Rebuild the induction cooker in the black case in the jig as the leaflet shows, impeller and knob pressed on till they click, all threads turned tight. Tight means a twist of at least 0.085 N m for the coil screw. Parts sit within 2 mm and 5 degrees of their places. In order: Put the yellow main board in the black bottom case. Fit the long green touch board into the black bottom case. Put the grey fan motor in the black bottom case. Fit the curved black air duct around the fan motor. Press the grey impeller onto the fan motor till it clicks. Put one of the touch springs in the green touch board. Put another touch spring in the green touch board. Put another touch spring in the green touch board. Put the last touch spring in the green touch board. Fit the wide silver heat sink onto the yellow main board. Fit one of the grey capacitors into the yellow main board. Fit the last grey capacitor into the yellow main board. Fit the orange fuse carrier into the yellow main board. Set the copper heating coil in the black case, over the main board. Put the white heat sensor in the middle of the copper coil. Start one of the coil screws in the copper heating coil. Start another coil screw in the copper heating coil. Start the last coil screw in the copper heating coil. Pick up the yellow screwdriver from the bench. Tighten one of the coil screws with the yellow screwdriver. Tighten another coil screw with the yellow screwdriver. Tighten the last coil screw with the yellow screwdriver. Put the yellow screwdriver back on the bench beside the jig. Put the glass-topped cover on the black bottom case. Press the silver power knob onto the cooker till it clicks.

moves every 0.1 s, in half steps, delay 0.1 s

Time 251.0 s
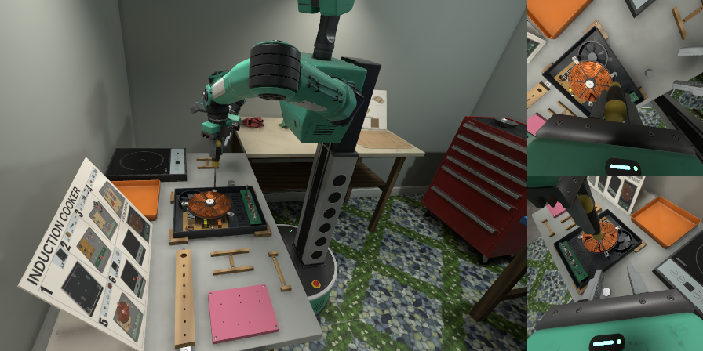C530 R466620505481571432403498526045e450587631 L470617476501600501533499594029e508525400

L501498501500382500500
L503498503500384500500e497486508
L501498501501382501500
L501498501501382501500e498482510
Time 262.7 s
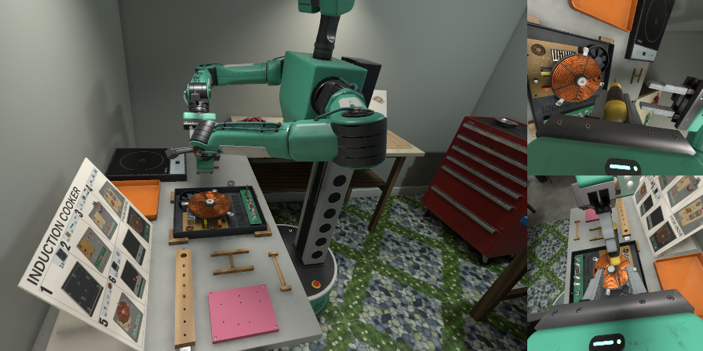C530 R456609467516571432403499475042e439574597 L462615452483574565481433572029e550547375

R501500501
hold
L501496504
R500500503
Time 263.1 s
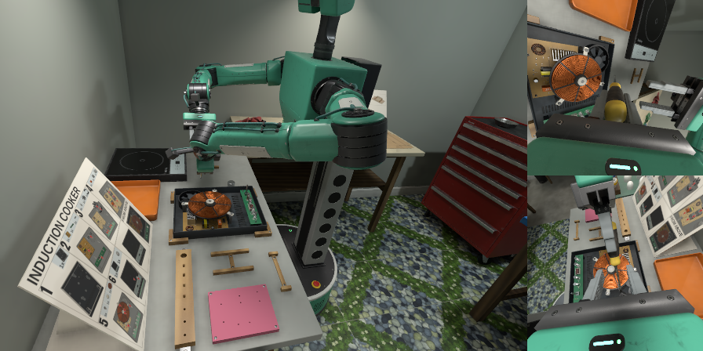C530 R456609466516571432403499476042e439574597 L462615452483574565481433572029e550547375

hold
hold
hold
R507516485
R513534468
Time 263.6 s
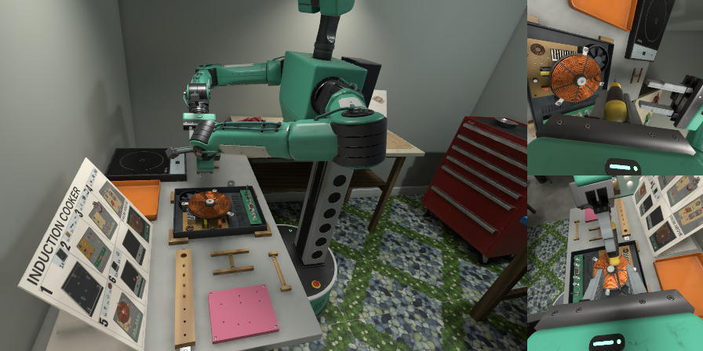C530 R455610466516571432403499476042e439575595 L462615452483574565481433572029e550547375

R515540461
R512538463
R512534469
R510524476
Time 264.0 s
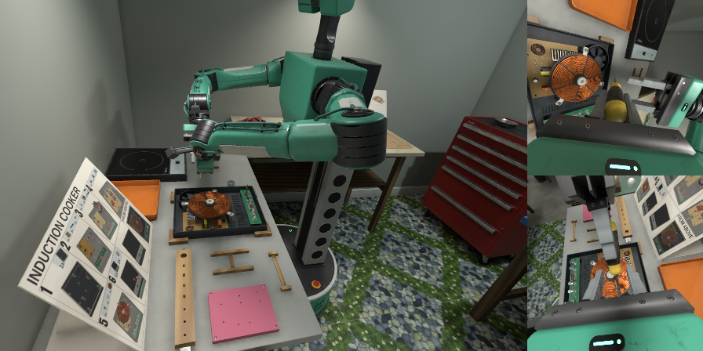C530 R458619457517571432403499475042e441580587 L462615452483574565481433572029e550547375

R506514489
hold
R500498503
R500496503500500500460
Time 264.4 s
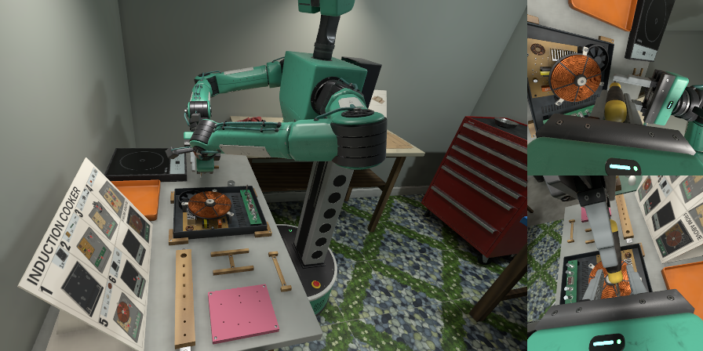C530 R459622454516571432403499476042e441581585 L462615452483574565481433572029e550547375

R501498501500500500460
R503498503500500500466
hold
hold
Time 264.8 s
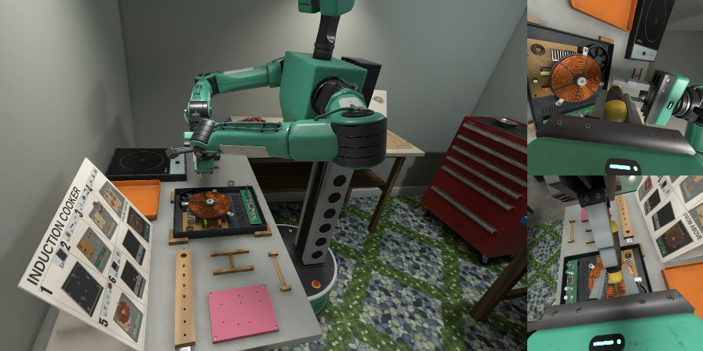C530 R459622455517572432403499475026e441581585 L462615452483574565481433572029e550547375

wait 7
L500498503500500500521
hold
R503496503
L503498503
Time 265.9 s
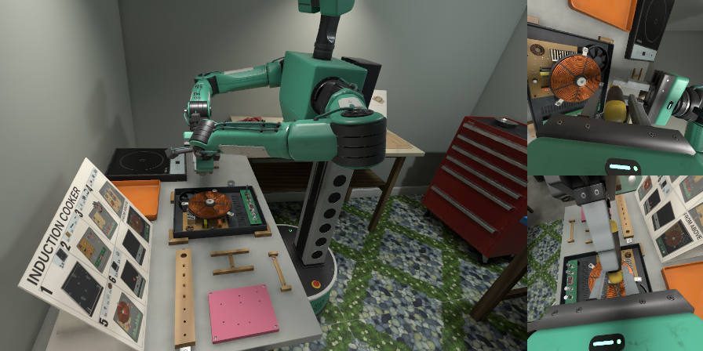C530 R459622455517572432403499476026e441581585 L462615452483574565481433572050e550547375

L506486492
L510464473
L515444458497502503540
L519434445493508504540
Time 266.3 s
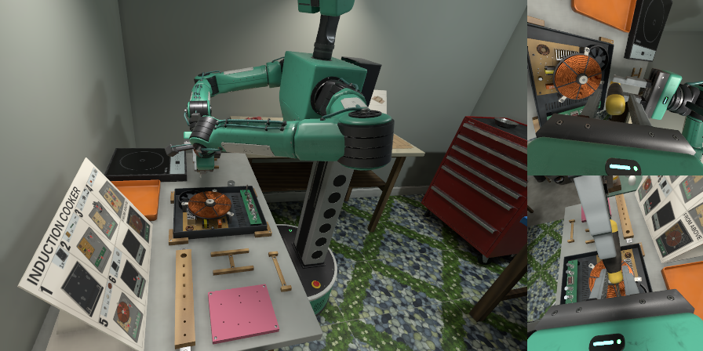C530 R459622455517572432403499475026e441581585 L463608446483575564482433572056e556547374

R501502510501494507500 L516446454486520511540
R497508525505484517500 L507474476476532518531e497480503
R492514538511476526500 L502494493469540522500
R494518548514468531500 L501500499469544522500
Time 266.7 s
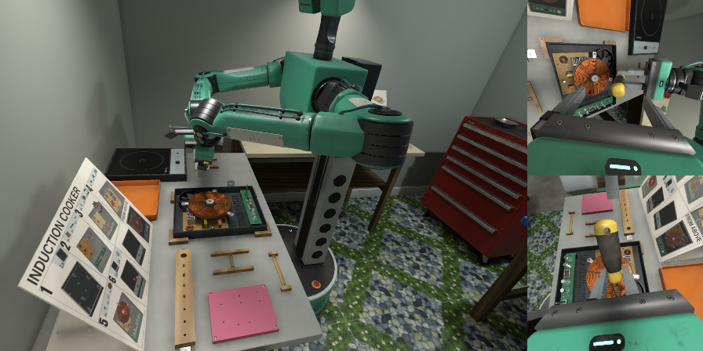C530 R458624459515576437407489465026e440579586 L465602439486582555507446584108e558544374

R495518552517462534500 L503500497469544519500
R494520551517460534500 L504500496470546518500
R492520552518458533500e494464503 L504500496470548515500
R494522554518456530500e494462503 L503502497472546514500
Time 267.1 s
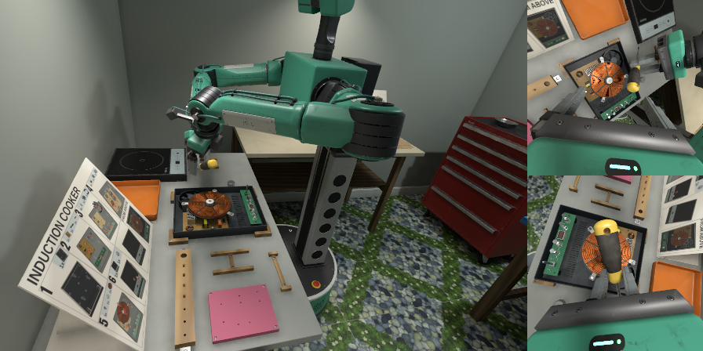C530 R456629470511587452427474437026e439572589 L466602438491591539543468584108e554541375

R494520554519456529500e496470501 L501500499472548511500
R492520552519456526500e497476500 L503500497472550508500
R492518552520454523500 L503498497473550507500
R494518554521454521500 L504498499474550505500e469478511
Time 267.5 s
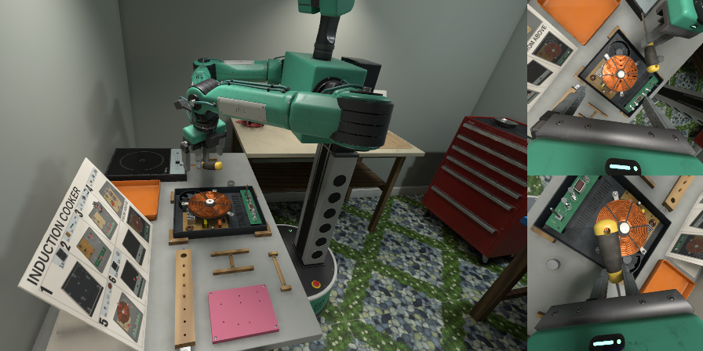C530 R454633481507595469459474413026e438565589 L466603437495597522574489566108e548538377

R494518554522452520500 L506500497475550503500
R492518552521452519500 L504498496475550500500
R494524554522452514500 L503498497477546500500
R491528554522452512500 L501498499482536498500
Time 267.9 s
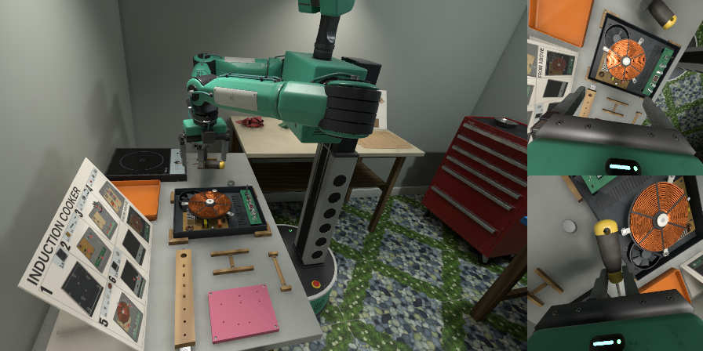C530 R452638493502599487496487401026e438561589 L466603435499600505594499535108e542534379

R492546547521456510500 L503498500489524497500
R495572538515466507500e502520487 L501498501
R500582525510478504500e503532483 Le494494503
R500568511
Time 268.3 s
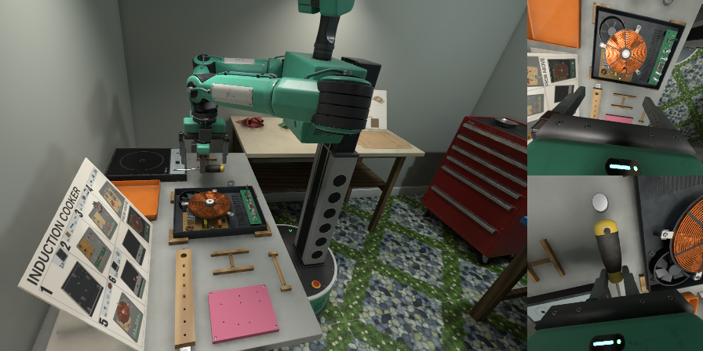C530 R451653500498600500523500403026e438565587 L466603435501600500597499525108e540533380

R501542504501498501500
R503516503
hold
hold
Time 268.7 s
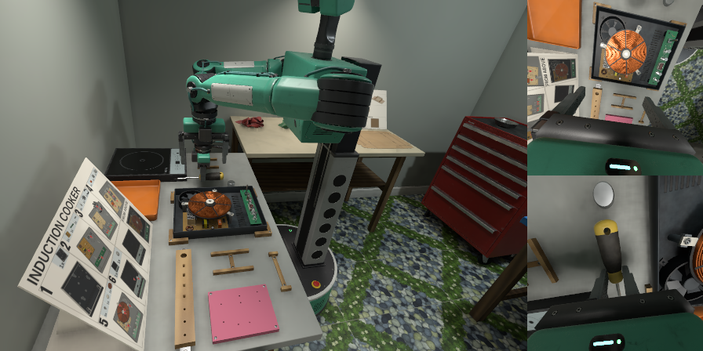C530 R451658501498600500524501403026e439568586 L466603435501600501597499525108e540532380

hold
R500518503
R499538501
R501536501
R501524501
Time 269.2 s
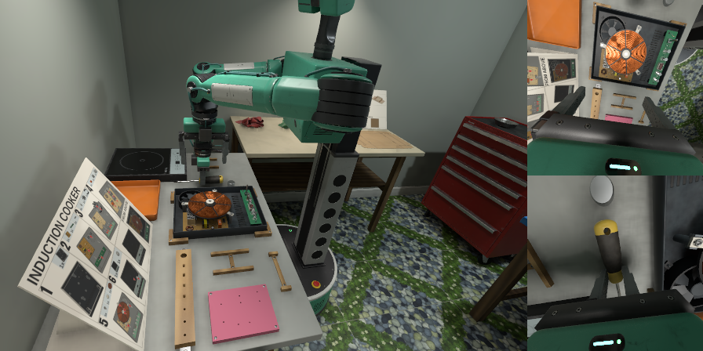C530 R451665501498600501524501403026e439572585 L466603435501600501597499525108e540532380

R501510501
R503502503
hold
hold
R503502503500500500512 L481510518
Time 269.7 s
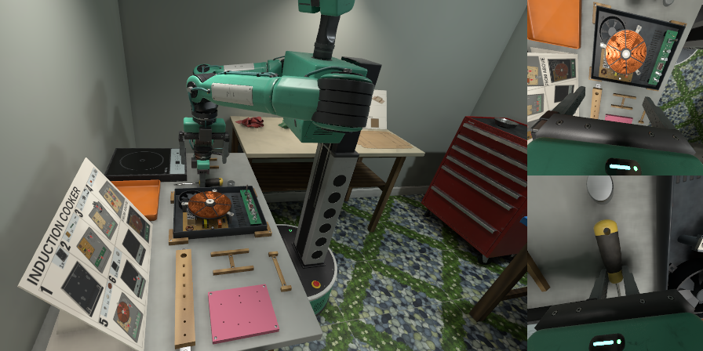C530 R450666501498600500524501403026e439573585 L466603435501600501597499525108e540532380

R503496503 L460524536
R500468503 L443534550
R497436506499502499500e493460510 L436540557499500501500e410500543
R481422518500512500500 L434540559e412502547
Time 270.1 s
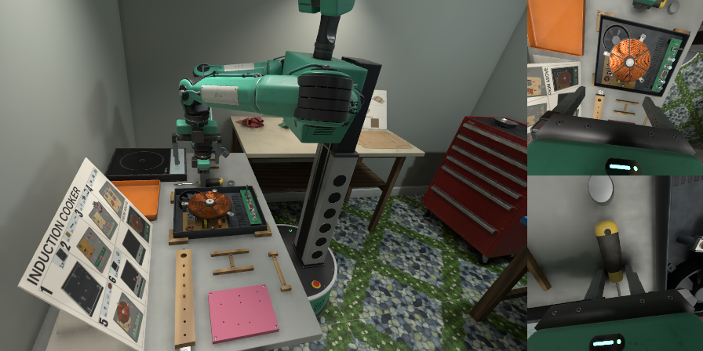C530 R450661501498600500523501403038e439569586 L456609443501600500597499525108e524532387

R464424532500522500500 L434540559e412512550
R443450550500536500500 L431540559e414520553
R426482564500546500540 L431542559e419524557
R417498570500548500540 L431542559e423524561
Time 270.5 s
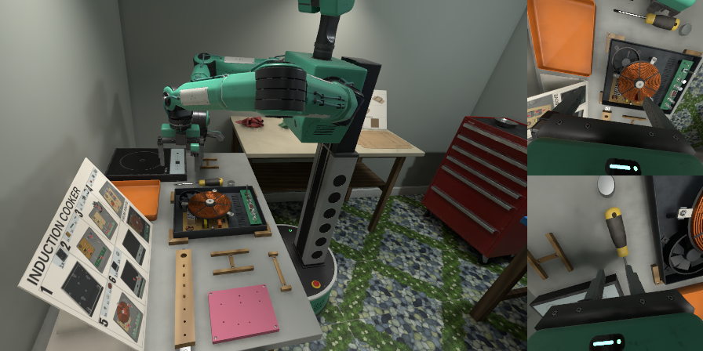C530 R441649509498600500502500400040e438562599 L441619455501600500597499525108e505536399

R417498570500548500540 L431540559
R419498568500550500536 L433540557
R419498568500550500500 L433540557
R419500568500550500500e508502543 L433540557
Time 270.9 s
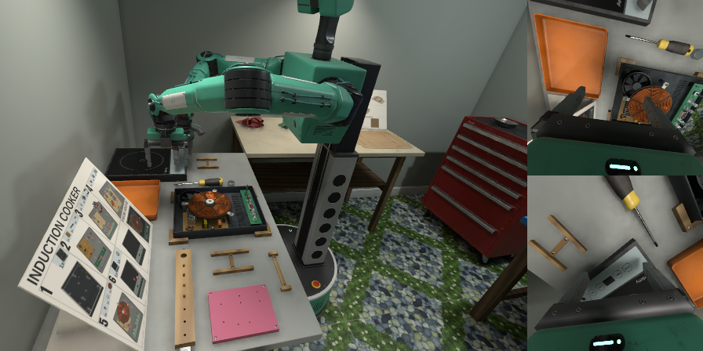C530 R422649525498600500465500406108e439562612 L426629468501600500597499525108e490542413

R419498568500550500500e508502537 L431542556
R419498568499550501500e508502534 L431542556
R419498568500550503500e505504523 L431542556
R417498567501548501500e505506517 L431540556
